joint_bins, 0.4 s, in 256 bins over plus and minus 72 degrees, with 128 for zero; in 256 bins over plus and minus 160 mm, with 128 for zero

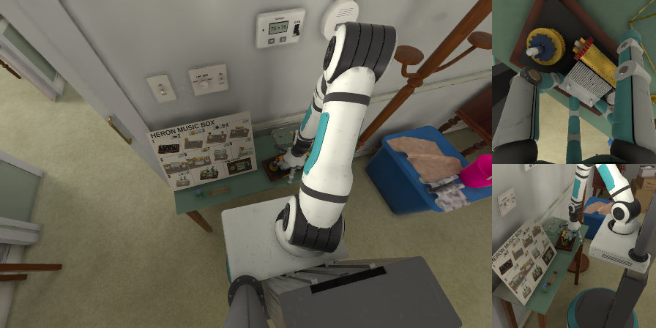R joints 24 41 131 0 8 71, 394 -147 52, 2 -1 -100, -9 -100 1, 46, tips 0 -40 146, 100 -33 140, 26 38 146, -4 5 146, -90 -29 145. Torso joints 767. Camera 5 172 915, 46 -10 -88, -21 -98 0

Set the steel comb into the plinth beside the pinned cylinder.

128 128 128 128 128 129 79 128 120 130 128 128 128 137 138 132 123 129 130 128 128 128 128
